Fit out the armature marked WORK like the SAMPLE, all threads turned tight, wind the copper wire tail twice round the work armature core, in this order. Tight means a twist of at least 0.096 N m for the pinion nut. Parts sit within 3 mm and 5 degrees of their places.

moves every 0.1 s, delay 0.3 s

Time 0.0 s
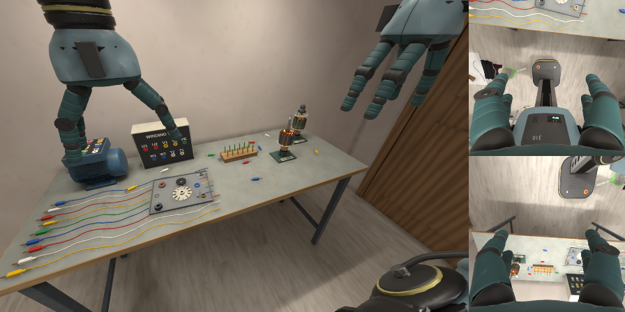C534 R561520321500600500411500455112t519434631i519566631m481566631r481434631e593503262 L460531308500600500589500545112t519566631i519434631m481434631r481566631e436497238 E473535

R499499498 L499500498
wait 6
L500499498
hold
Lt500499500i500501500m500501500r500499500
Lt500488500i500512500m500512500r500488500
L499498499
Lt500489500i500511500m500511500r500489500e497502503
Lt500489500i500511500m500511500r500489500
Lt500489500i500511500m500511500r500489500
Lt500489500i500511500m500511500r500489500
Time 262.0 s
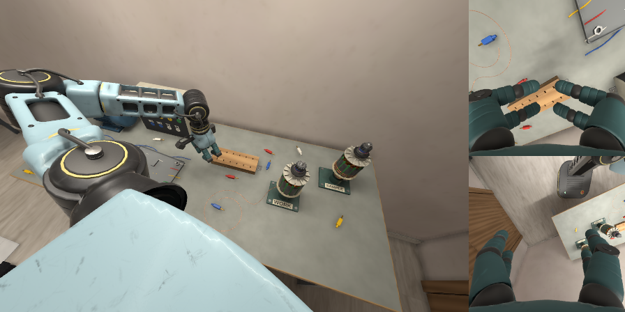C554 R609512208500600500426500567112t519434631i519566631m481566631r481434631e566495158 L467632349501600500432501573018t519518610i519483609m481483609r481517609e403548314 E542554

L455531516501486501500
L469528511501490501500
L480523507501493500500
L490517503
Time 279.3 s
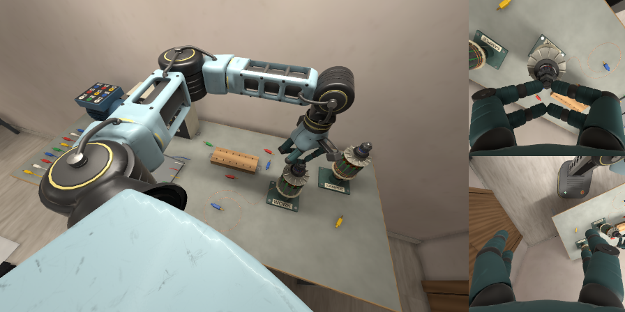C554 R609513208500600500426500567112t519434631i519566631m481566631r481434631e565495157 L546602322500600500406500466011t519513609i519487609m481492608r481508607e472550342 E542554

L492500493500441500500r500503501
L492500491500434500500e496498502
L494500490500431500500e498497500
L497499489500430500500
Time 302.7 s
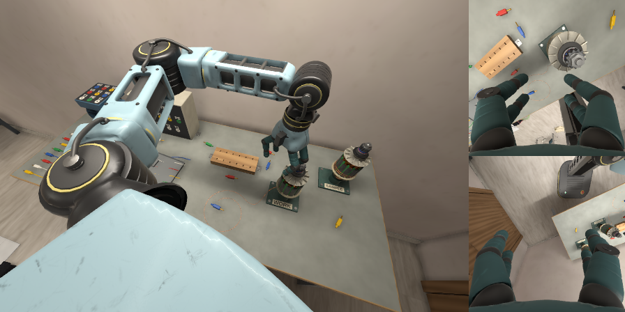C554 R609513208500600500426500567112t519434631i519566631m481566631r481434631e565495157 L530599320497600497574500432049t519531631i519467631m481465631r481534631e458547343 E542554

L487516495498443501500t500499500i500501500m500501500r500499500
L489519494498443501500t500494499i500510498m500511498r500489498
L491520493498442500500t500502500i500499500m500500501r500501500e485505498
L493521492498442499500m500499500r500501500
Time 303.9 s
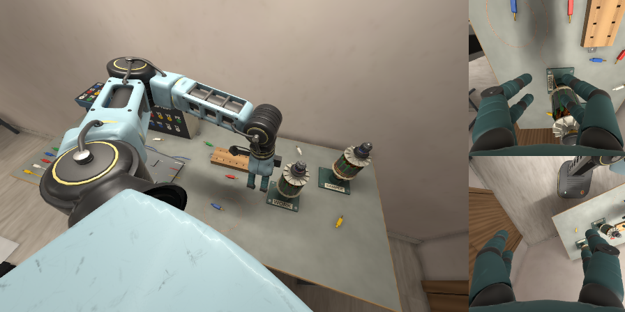C554 R609513208500600500426500567112t519434631i519566631m481566631r481434631e565495157 L521618314512599497527499596044t519530631i519470631m481470631r481530631e443555341 E542554

L497507496500482499500
L498503498500490499500
hold
hold
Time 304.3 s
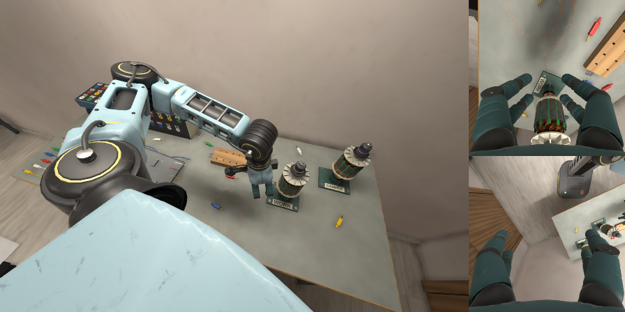C554 R609513208500600500426500567112t519434631i519566631m481566631r481434631e565495157 L519623312514599503482500598044t519530631i519470631m481470631r481530631e443557341 E542554

hold
L501505500500498498500
L503510502501496496500
L507519504502493493500
L509525506503492491500
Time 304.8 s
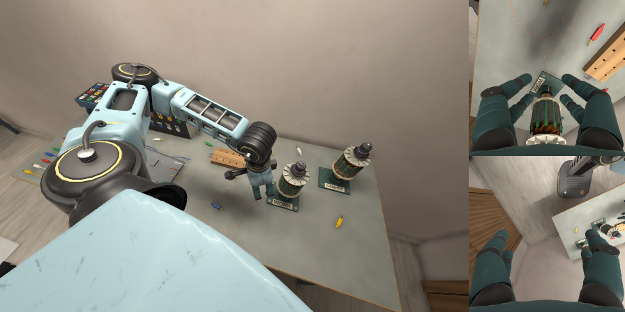C554 R609513208500600500426500567112t519434631i519566631m481566631r481434631e565495157 L519624312514599503478500598044t519530631i519470631m481470631r481530631e443558341 E542554

L511530505502493492500
L511531503502495495500t500494500i500506500m500506500r500495500
L511531502t500496499i500505499m500505499
L510530501t500484495i500524493m500524493r500476493e515513500
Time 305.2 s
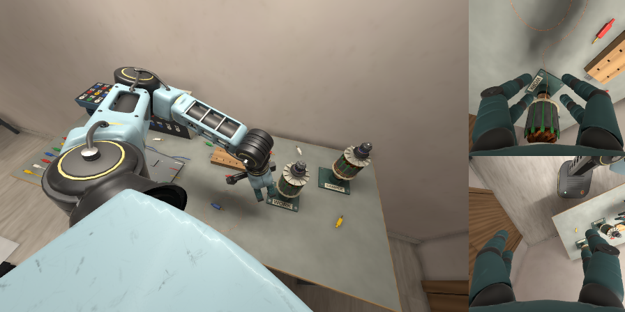C554 R609513208500600500426500567112t519434631i519566631m481566631r481434631e565495157 L522631313521597507470500596044t519530631i519470631m481470631r481530631e443562340 E542554

L507528501500500499500t500495500i500505500m500505500r500496500e512509500
L503525500i500502501m500502501r500497501
L500519499t500498501i500505500m500505500r500495500
L499514500t500482493i500527488m500527488r500472488
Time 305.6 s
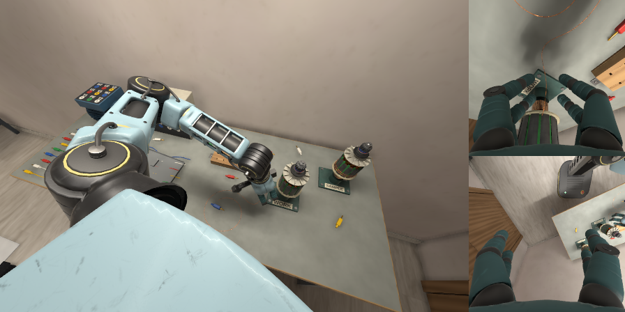C554 R609513208500600500426500567112t519434631i519566631m481566631r481434631e565495157 L526641314524597509467500595029t519523630i519478630m481478630r481522630e446566340 E542554

Lt500494498i500509497m500509497r500491497
Lt500505502i500491503m500491503r500509503
hold
L499500499t500501503i500496505m500497504r500502504
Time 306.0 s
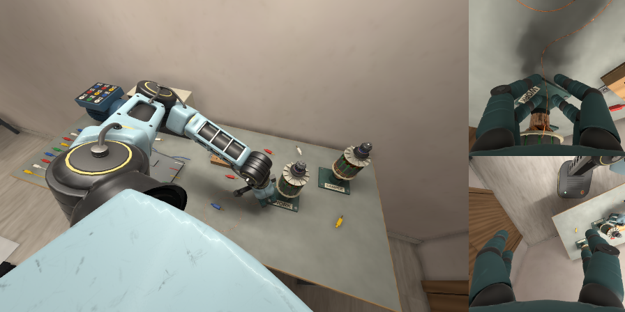C554 R609513208500600500426500567112t519434631i519566631m481566631r481434631e565495157 L527649314524597508468500595000t519510627i519495626m481494626r481506626e449569340 E542554

Lt500497501i500501502m500501502r500498502
Lt500495500i500504500m500504500r500496500
Lt500494500i500506500m500505500r500494500
Lt500495500m500505500r500494500
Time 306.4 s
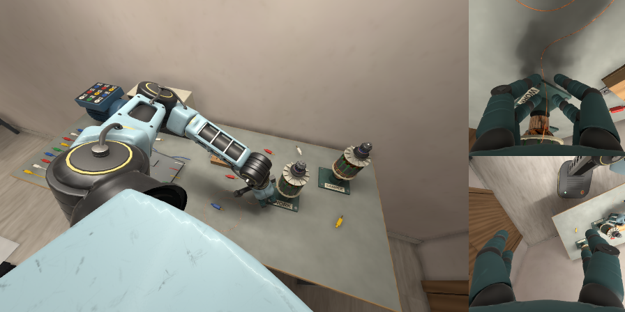C554 R609513208500600500426500567112t519434631i519566631m481566631r481434631e565495157 L527649314525597508468500595016t519516631i519485631m481485631r481515631e449569340 E542554

Lt500495500i500505500m500505500
Lt500495500i500505500m500505500r500495500
Lt500495500i500505500m500505500
Lt500496498i500507497m500507497r500493497
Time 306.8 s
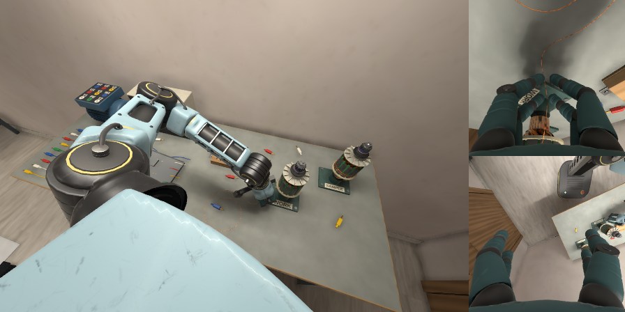C554 R609513208500600500426500567112t519434631i519566631m481566631r481434631e565495157 L527649314525597508468500595003t519510631i519491631m481490631r481509631e449569340 E542554

Lt500484491i500524486m500524486r500475485
Lt500488494i500518490m500517491r500481490
Lt500496498i500507497m500507497r500492497
Lt500498499i500505498m500504498r500495498
Lt500498499i500504498r500495498
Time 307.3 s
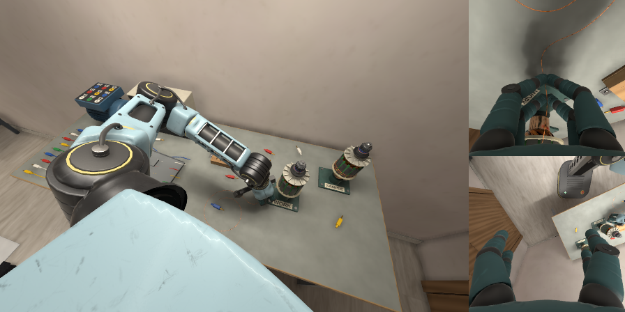C554 R609513208500600500426500567112t519434631i519566631m481566631r481434631e565495157 L527649314525597508468500595000t519506631i519494631m481493631r481505631e449569340 E542554

hold
L498497500500501500500
L496493500500503501500m500504498
L492487502500505501500t500498499
L489482503500508501500r500495498
L487479504500509502500
L486477504499510502500t500492496i500513493m500514493r500486492
L487478506499513503500t500478487i500531478m500532478r500468477
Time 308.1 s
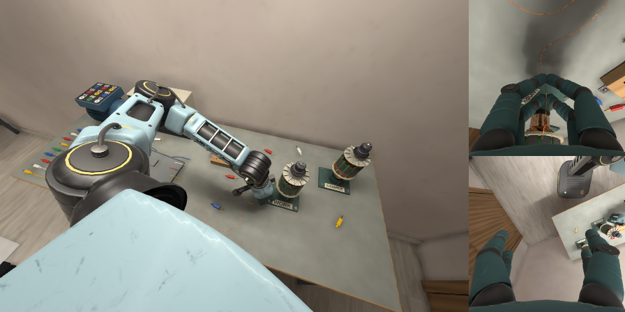C554 R609513208500600500426500567112t519434631i519566631m481566631r481434631e565495157 L525646315524597507471500596000t519507631i519494631m481493631r481505631e446566340 E542554

L489480509499516503500t500468476i500543458m500544458r500457457
L492486515500523505500t500468475i500544456m500545456r500456455
L496490520500530506500
L501495525501537508500e510489505
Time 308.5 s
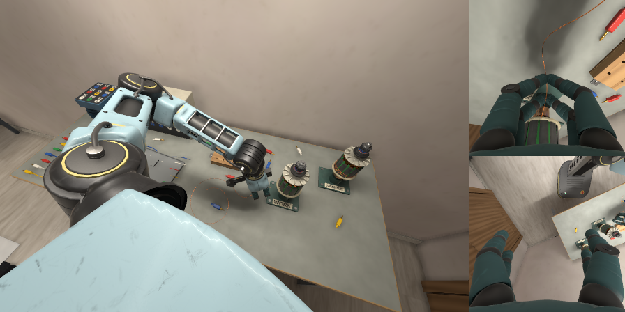C554 R609513208500600500426500567112t519434631i519566631m481566631r481434631e565495157 L521639317522597503485500599000t519505630i519495630m481494630r481504630e440561339 E542554

L505497527502541508500
L508499527503544508500
L511499526504544507500
L513499524505544506500
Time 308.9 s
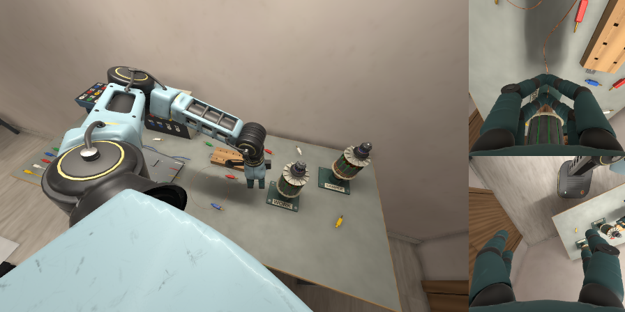C554 R609513208500600500426500567112t519434631i519566631m481566631r481434631e565495158 L520636324514599497523500597000t519504629i519495630m481494630r481503630e442558341 E542554

L515499523505544505500
L517499521505544503500
L518499520504544502500
L520499518503544500500e524497501
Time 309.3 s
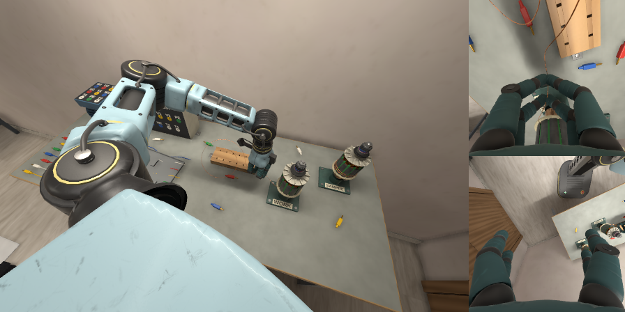C554 R609512208500600500426500567112t519434631i519566631m481566631r481434631e565495157 L523635332505600496565500576000t519504629i519495630m481494630r481503630e448557342 E542554

L522499517502544500500e524498500
L523499515501544499500e525497500
L524500512500544499500
L526499510500544499500
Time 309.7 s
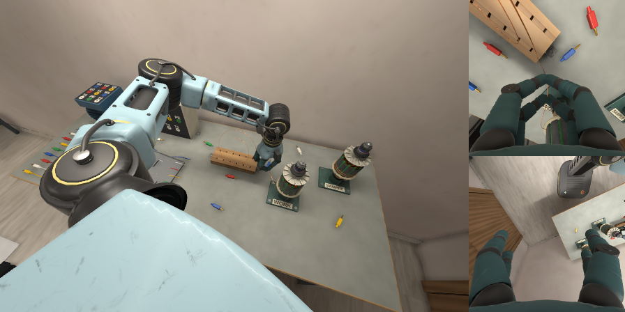C554 R609513208500600500426500567112t519434631i519566631m481566631r481434631e565495157 L531635340500600499597501525000t519504629i519495630m481494630r481503630e460556343 E542554

L527499509501544499500
L527499506501544499500r500456455
L528499504501544499500
L529500500500544499500
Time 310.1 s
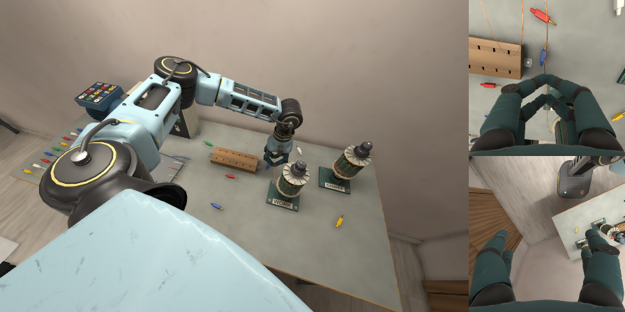C554 R609512208500600500426500567112t519434631i519566631m481566631r481434631e565495158 L539635344500600499598500478000t519504629i519495630m481495630r481503630e466556343 E542554

L531500498501544498500
L533500493502544497500
L534499488503544494500
L534499482503544492500
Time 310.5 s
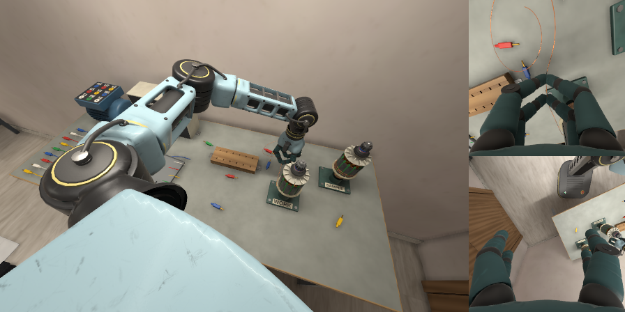C554 R609512208500600500426500567112t519434631i519566631m481566631r481434631e565495158 L551634346500600500567500426000t519504629i519495630m481495630r481503630e479557340 E542554

L534499478502544490500
L531499473501544491500
L527499469500544493500
L521499464500544498500
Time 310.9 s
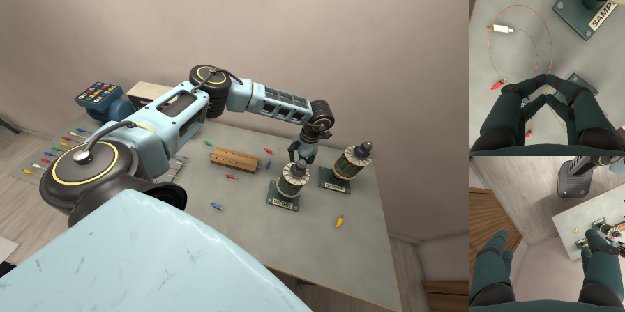C554 R609512208500600500426500567112t519434631i519566631m481566631r481434631e565495158 L561635342505600501526500403000t519504629i519495630m481495630r481504630e485558338 E542554

L515499461501544502500
L510499458503544505500
L506499457504544507500
L502499457505544507500
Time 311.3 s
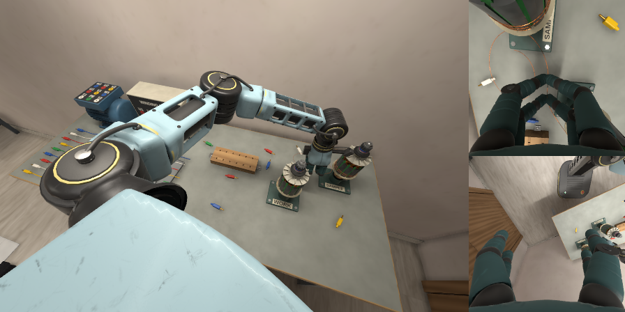C554 R609512208500600500426500567112t519434631i519566631m481566631r481434631e565495158 L573634329512599496466500406000t519504629i519495630m481495630r481504630e493560333 E542554

L498499458505543505500e519493486
L491499459504543502500
L485499460502544501500
L478499463501544500500
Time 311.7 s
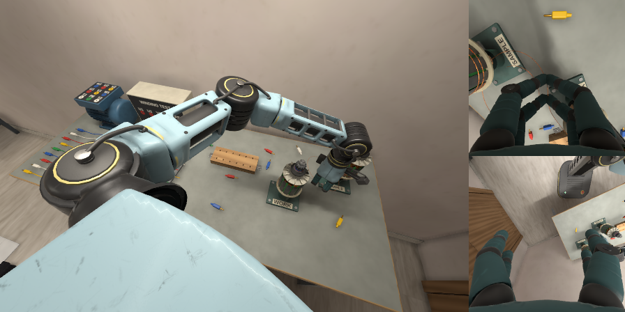C554 R609512208500600500426500567112t519434631i519566631m481566631r481434631e565495158 L575634315502600497422500437000t519504629i519495630m481495630r481504630e501559328 E542554

L473499466500543500500
L468499470500543501500
L465499474500542501500
L462500479499538501500
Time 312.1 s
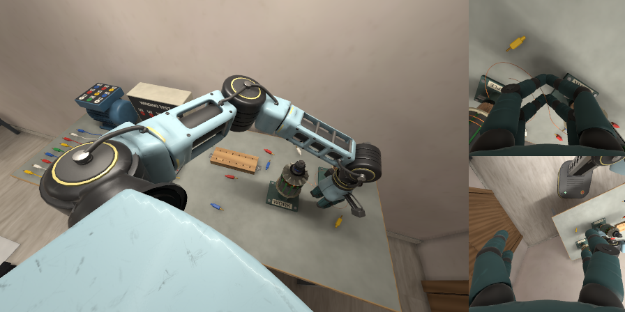C554 R609513208500600500426500567112t519434631i519566631m481566631r481434631e565496157 L570635301500600500401500487000t519504629i519495630m481495630r481504630e501558329 E542554

L460500484499531501500
L458500489499523500500
L457500495500515500500
L456501501500509501500
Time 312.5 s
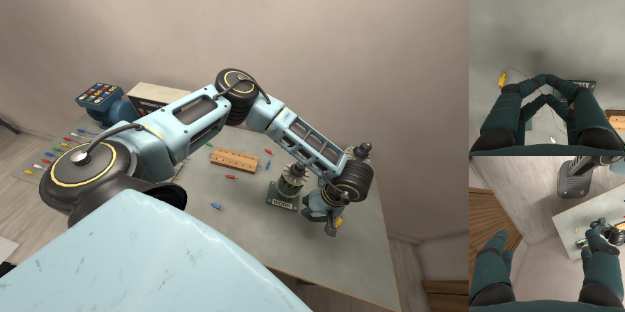C554 R609513208500600500426500567112t519434631i519566631m481566631r481434631e565496157 L559635292500600501405500531000t519504629i519495630m481495630r481504630e497556331 E542554

L457501506
L458501512500500501500
L460501517499497501500
L462502522499494500500
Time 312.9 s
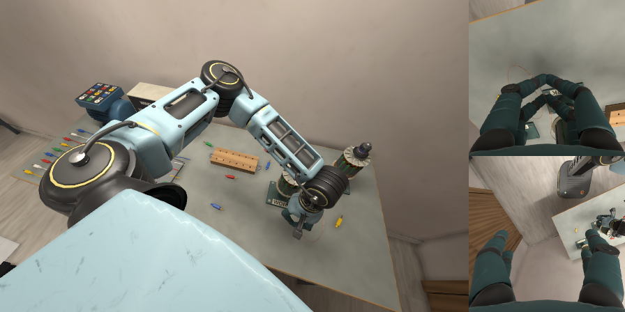C554 R609513208500600500426500567112t519434631i519566631m481566631r481434631e565496157 L545635290501600500415500553000t519504629i519495630m481495630r481504630e489555336 E542554

L466502526500491500500
L471502527500487501500
L477501526500485501500
L484501519500485501500
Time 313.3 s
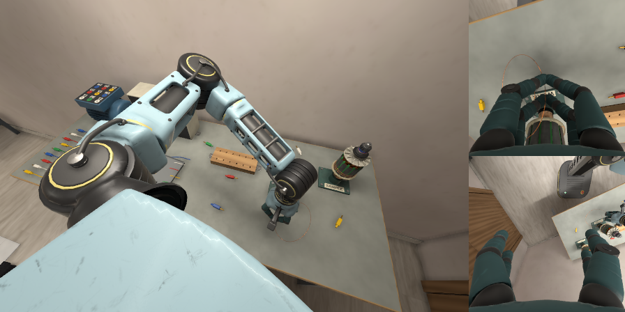C554 R609513208500600500426500567112t519434631i519566631m481566631r481434631e565496157 L531636295500600500414501551000t519504629i519495630m481495630r481503630e476553341 E542554

L490500512501488500500
L495500505501492500500
hold
hold
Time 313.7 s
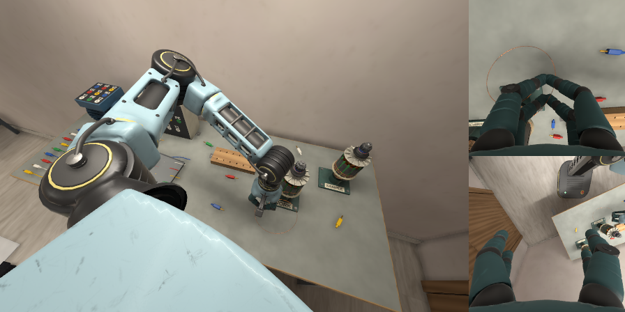C554 R609513208500600500426500567112t519434631i519566631m481566631r481434631e565496157 L522636305500600499406500534000t519504629i519495630m481495630r481503630e462553343 E542554

hold
hold
hold
hold
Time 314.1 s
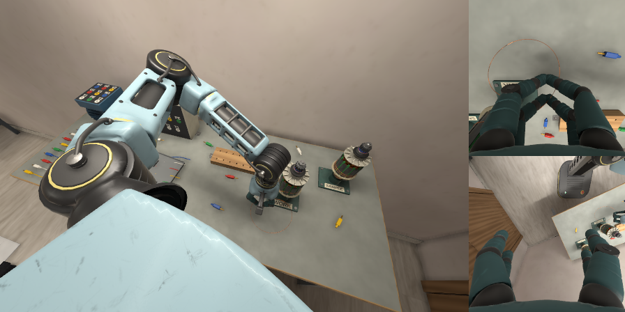C554 R609513208500600500426500567112t519434631i519566631m481566631r481434631e565495157 L521636305500600500405500530000t519504629i519495630m481495630r481504630e461553343 E542554

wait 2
Lt500475483i500539466m500538466r500462465
Lt500495496i500515489m500515489r500485489
Lt500517502i500487500m500487500r500515500
Lt500521502i500479501m500479501r500522501
hold
Lm500487501
Lr500506500
hold
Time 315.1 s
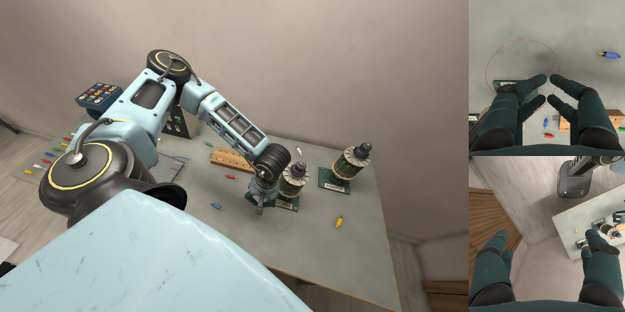C554 R609513208500600500426500567112t519434631i519566631m481566631r481434631e565495157 L521636305500600500405500530013t519516630i519488630m481487630r481513630e461553343 E542554

L498500499t500501500
L498500498
L498499497
L499499496
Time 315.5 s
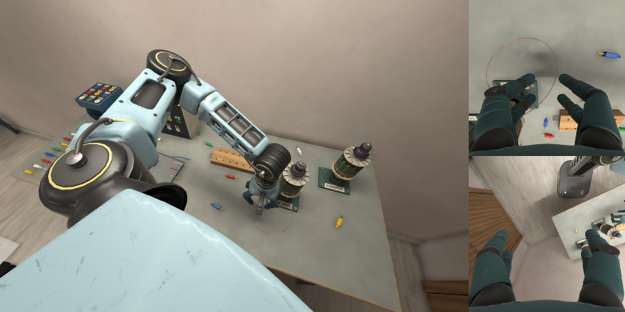C554 R609513208500600500426500567112t519434631i519566631m481566631r481434631e565495157 L521636305500600500405500530035t519526631i519475631m481474631r481526631e461553343 E542554

L499499496
L499500496
L498500496
L498499496
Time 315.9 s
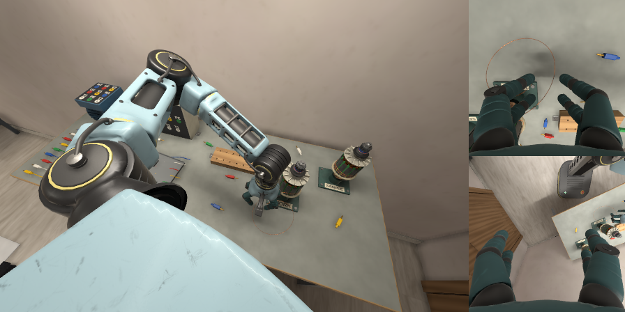C554 R609513208500600500426500567112t519434631i519566631m481566631r481434631e565495157 L521636304500600500404500530036t519526631i519474631m481474631r481526631e462553343 E542554

L498496495
L498491495
L497484495
L497478495
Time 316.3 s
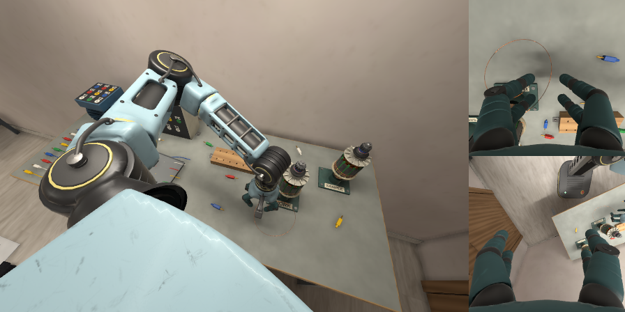C554 R609513208500600500426500567112t519434631i519566631m481566631r481434631e565495157 L521636303500600500405500530036t519526631i519474631m481474631r481526631e462553343 E542554

L496472494500499500500
L496468494500498500500t500502500i500497500m500498500r500502500e495484500
L497468494500492500500t500504500i500496500m500496500r500504500e496483500
L498472495500484500500i500496500
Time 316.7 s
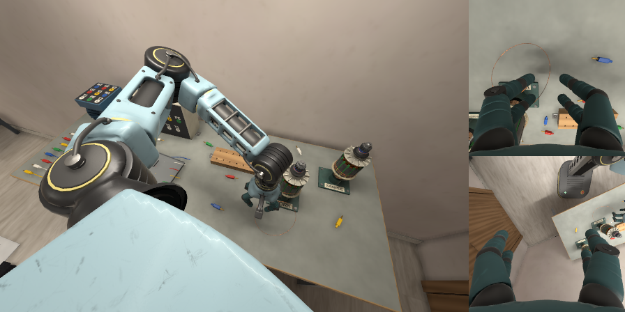C554 R609513208500600500426500567112t519434631i519566631m481566631r481434631e565495157 L520630301500600500404500530036t519526631i519474631m481474631r481526631e461551343 E542554

L499479496500473501500
L500485497501464501500
L501492498501454501500
L501496498501447500500
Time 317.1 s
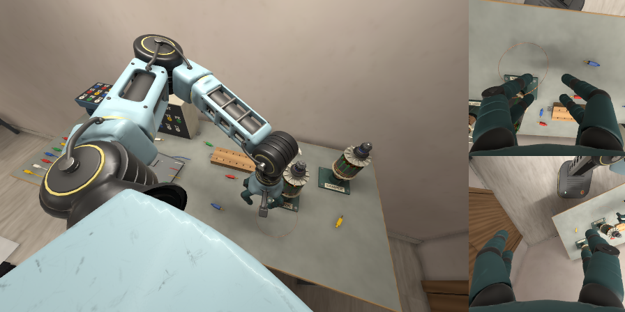C554 R609513208500600500426500567112t519434631i519566631m481566631r481434631e565495158 L519619300500600501401500512043t519530631i519471631m481470631r481529631e460545343 E542554

L502500498501443500500e506500500
L502501499501441500500
L502501499501440501500
L502500499501440501500
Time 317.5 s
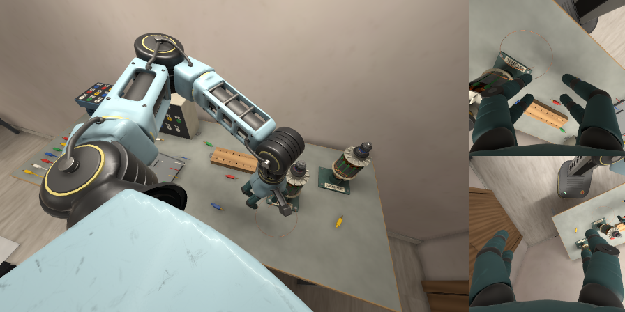C554 R609513208500600500426500567112t519434631i519566631m481566631r481434631e565495157 L520616299499600501412500453044t519530631i519470631m481470631r481530631e461545343 E542554

L502500499501440502500
L502501499501440501500e506501499
L502501499500440501500
L502501499500440501500
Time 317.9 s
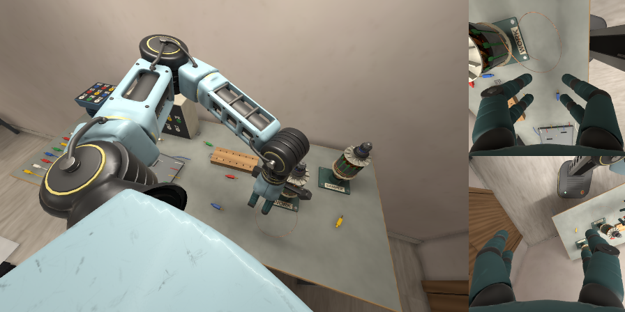C554 R609513208500600500426500567112t519434631i519566631m481566631r481434631e565495158 L521617299497600501458500409044t519530631i519470631m481470631r481530631e463545343 E542554

L502501499500440502500
L502500500500440502500
L502500500499440501500e496501500
L502501499499440500500
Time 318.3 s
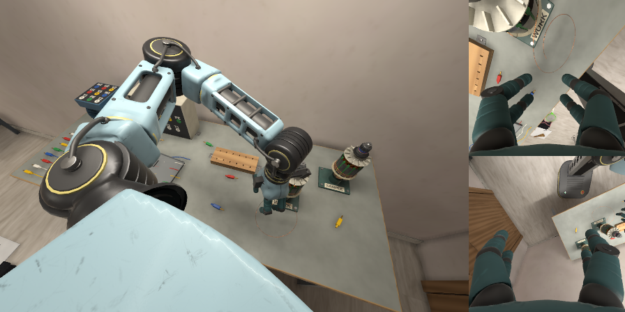C554 R609513208500600500426500567112t519434631i519566631m481566631r481434631e565495157 L522617298495600497539500408044t519530631i519470631m481470631r481530631e464547343 E542554

L501501499499440500500
L501501499499440501500
L501500499498440500500
L502500499498440500500
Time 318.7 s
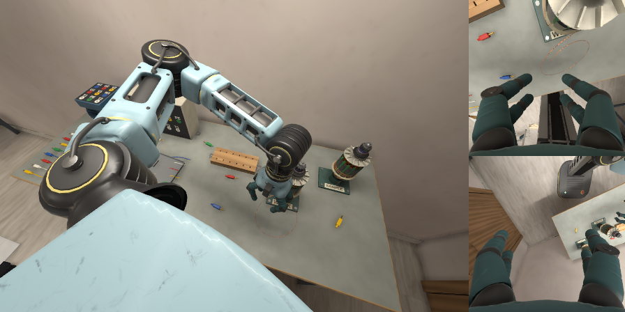C554 R609513208500600500426500567112t519434631i519566631m481566631r481434631e565496157 L523618298497600493591500459044t519530631i519470631m481470631r481530631e462548343 E542554

L502501499499440500500e493502501
L502501499499441500500
L502501499499440499500
L501500498499440499500e495502501
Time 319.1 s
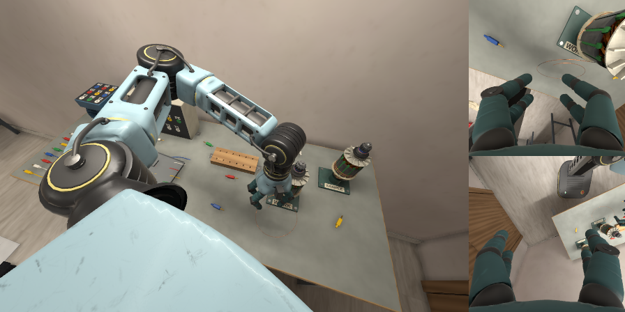C554 R609513208500600500426500567112t519434631i519566631m481566631r481434631e565496157 L524618298503600491595500531044t519530631i519470631m481470631r481530631e459550343 E542554

L501500498499440498500
L501501498499440498500
L502501498499441498500
L502501498500443499500e511503500
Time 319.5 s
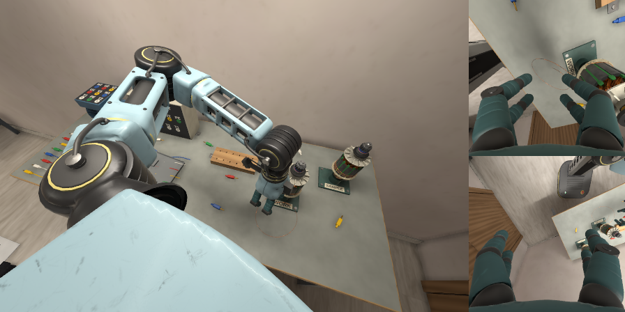C554 R609513208500600500426500567112t519434631i519566631m481566631r481434631e565495157 L525618298509599494557500582044t519530631i519470631m481470631r481530631e458550343 E542554

L502500498500450499500
L502500499500457499500
L501500499500468499500
L500500499500477499500
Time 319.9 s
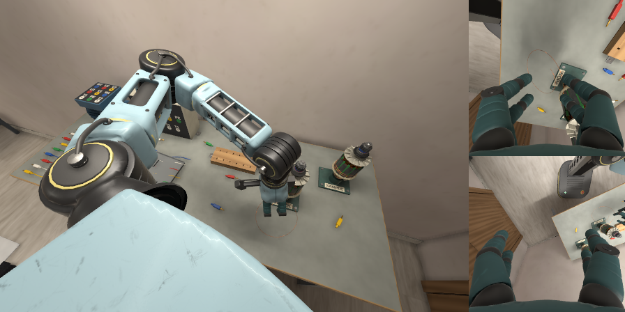C554 R609513208500600500426500567112t519434631i519566631m481566631r481434631e565495157 L527619297513599503482500598044t519530631i519470631m481470631r481530631e461552343 E542554

L499500499500487499500
hold
hold
hold
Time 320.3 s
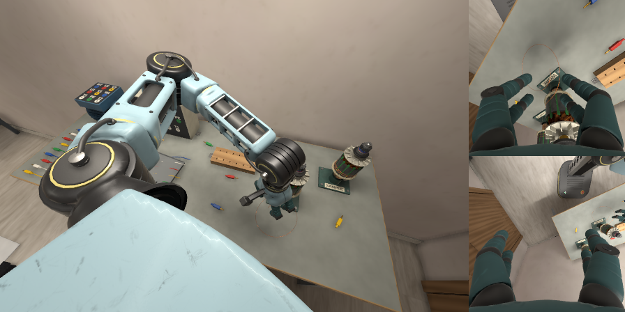C554 R609513208500600500426500567112t519434631i519566631m481566631r481434631e565495157 L527619297512599507452500588044t519530631i519470631m481470631r481530631e463553343 E542554

L497503503t500498500i500502500m500502500r500498500
L494507506500501500500t500488500i500512500m500512500r500488500
L490513511500502500500
L488517514500503500500t500491498i500514497m500514497r500486497
L491522514500503500500t500497500i500504500m500503500r500496500
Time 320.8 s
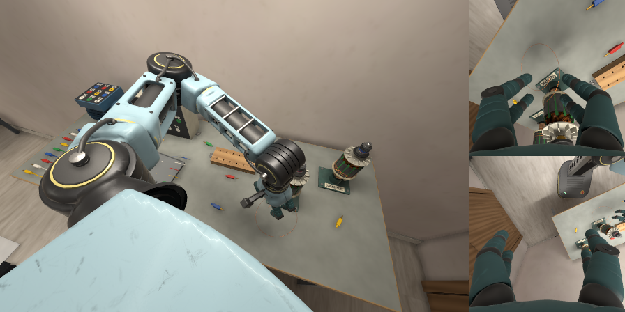C554 R609513208500600500426500567112t519434631i519566631m481566631r481434631e565495158 L527619298512599507451500587042t519529631i519471631m481471631r481529631e462554343 E542554

L495526511t500490497i500515495m500515495r500485495e493507499
L501530508t500480491i500528485m500528486r500471485
L504531505t500502501i500497501m500497501r500503501
L504531503
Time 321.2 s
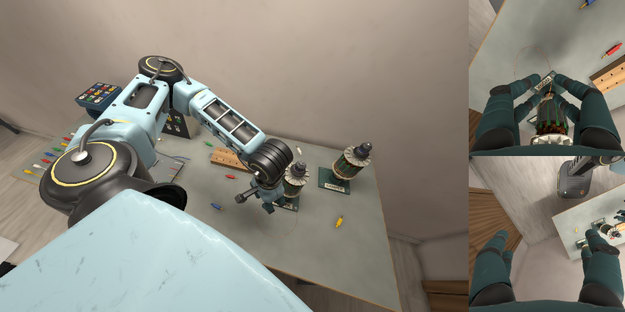C554 R609513208500600500426500567112t519434631i519566631m481566631r481434631e565495157 L524626303512599506454500589018t519518630i519484630m481483630r481516630e456556343 E542554

L502529501
L500523500
L499516500m500498501
L499509499
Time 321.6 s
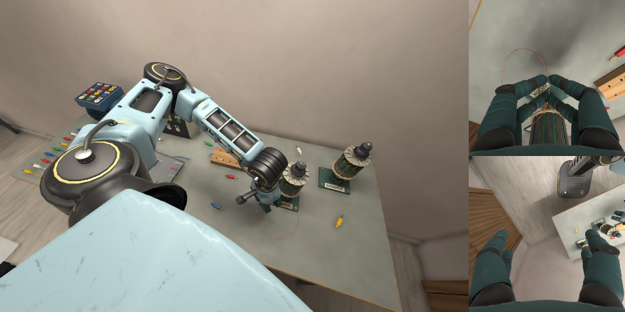C554 R609513208500600500426500567112t519434631i519566631m481566631r481434631e565495158 L525637305512599506454500589013t519516630i519487629m481486629r481514630e458561342 E542554

hold
hold
Lt500495500i500504500m500504500r500496500
hold
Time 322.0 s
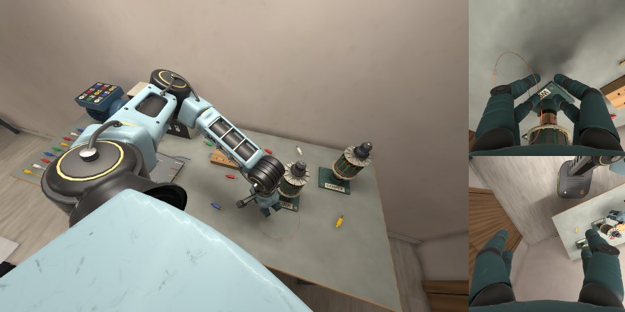C554 R609512208500600500426500567112t519434631i519566631m481566631r481434631e565495158 L525642305512599506454500589019t519518631i519483631m481482631r481517631e459563342 E542554

Lt500495500m500504500r500496500
Lt500495500i500504500m500504500r500496500
L499500500t500495500i500504500m500504500r500496500
Lt500495500m500504500r500496500
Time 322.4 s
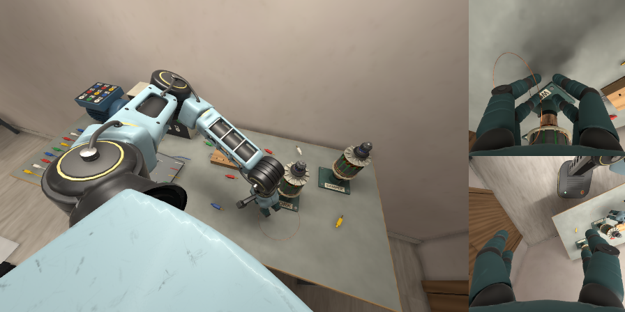C554 R609512208500600500426500567112t519434631i519566631m481566631r481434631e565495158 L525643305512599506454500589012t519514631i519486631m481485631r481515631e459563342 E542554

Lt500495500i500504500m500504500r500496500
Lt500495500i500504500m500504500r500496500
Lt500495500i500504500m500504500r500496500
Lt500495500i500504500m500504500r500496500
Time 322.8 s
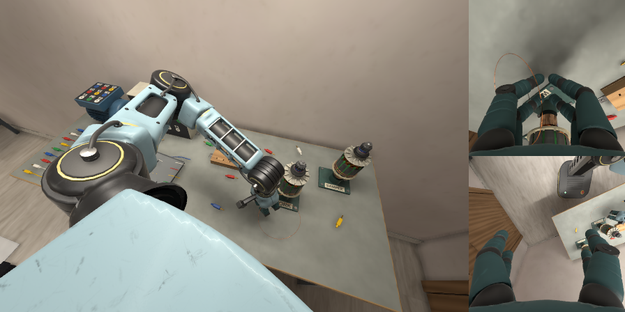C554 R609512208500600500426500567112t519434631i519566631m481566631r481434631e565495158 L525643305512599506454500589003t519508631i519489631m481489631r481510631e459563342 E542554

Lt500495499i500505500m500504500r500496500
Lt500496499i500506500m500505500r500495500
Li500507499m500506500r500494500
Li500508498m500507499r500494499
Lt500492496i500512494m500510495r500490495
Lt500480489i500528483m500526483r500473483
